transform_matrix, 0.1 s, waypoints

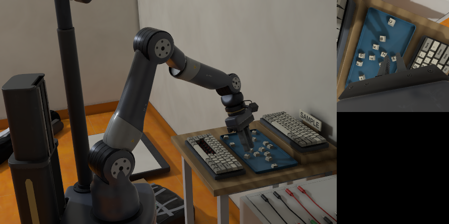R 494 225 49, 28 -19 -94, -54 -84 1, 20. Camera 300 -1347 816, -4 93 -37, 100 2 -6
matrix: 0.794 -0.538 0.284 0.494 -0.504 -0.843 -0.190 0.225 0.341 0.008 -0.940 0.049; gripper: 0.020

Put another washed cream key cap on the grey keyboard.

matrix: 0.789 -0.545 0.285 0.494 -0.510 -0.839 -0.190 0.227 0.342 0.005 -0.940 0.025
